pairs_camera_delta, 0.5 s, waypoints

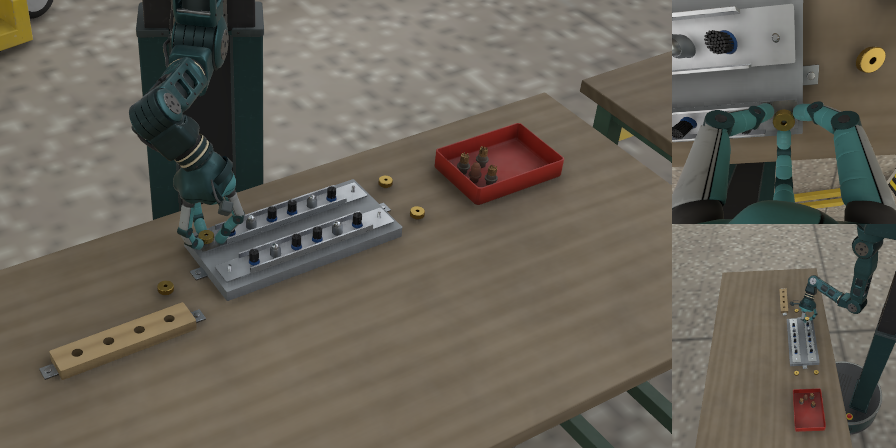R -216 18 1863, -4 78 62, -100 -7 2, 28, tips 0 -22 152, 18 11 151, -19 11 153. Base. Camera 1229, 4 -78 -63

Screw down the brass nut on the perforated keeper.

position x=+0 y=+0 z=+0 rotation rx=+0.6 ry=-5.2 rz=-4.7 grip=-21 thumb thumb_x=+0 thumb_y=+7 thumb_z=-2 index index_x=-8 index_y=-4 index_z=-2 middle middle_x=+9 middle_y=-5 middle_z=-3
